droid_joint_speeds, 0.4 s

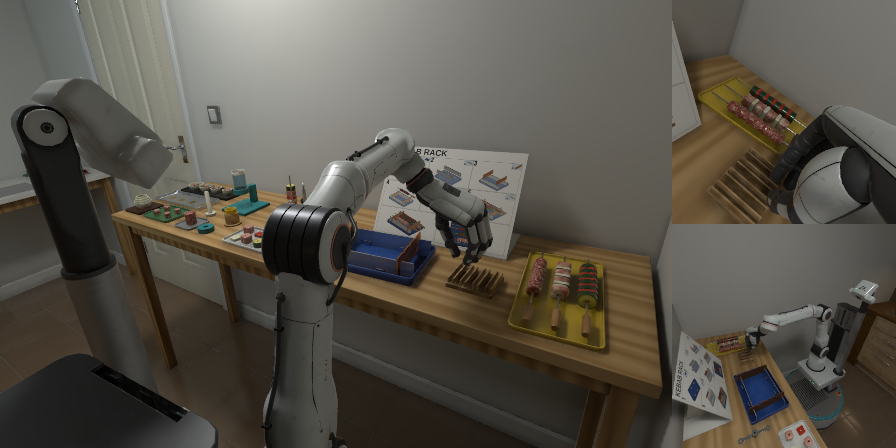R joints -6 7 84 -74 103 64, 609 -96 102, 12 -7 -99, 7 -99 8, 9, tips 21 51 176, 30 82 178, 6 82 178, -18 82 173, -39 86 155. Torso joints 228. Base. Camera -237 -270 529, 79 48 -38, 50 -86 -7

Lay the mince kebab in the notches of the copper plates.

[0.49, 0.12, -0.14, 0.10, 0.11, -0.62, 0.93, 0.000, 0.000, 0.000, 0.000, 0.000, 0.000, 0.000, 0.000, 0.000, 0.000, 0.000, 0.000, 0.000, 0.000, 0.000, 0.000, 0.000, 0.000, 0.000]
